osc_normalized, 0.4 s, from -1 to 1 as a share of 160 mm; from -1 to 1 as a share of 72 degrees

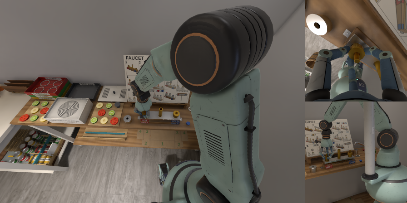R 371 215 85, -1 0 -100, 3 -100 0, 33, tips 0 -25 146, 19 18 146, -21 -5 142. Base. Camera 41 202 689, 56 -7 -82, -12 -99 0

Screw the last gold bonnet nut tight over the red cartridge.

[0.000, 0.000, 0.000, 0.000, 0.000, 0.000, 0.48, 0.000, -0.158, 0.070, 0.118, 0.194, 0.090, -0.144, -0.042, 0.028, 0.000, 0.000, 0.000]
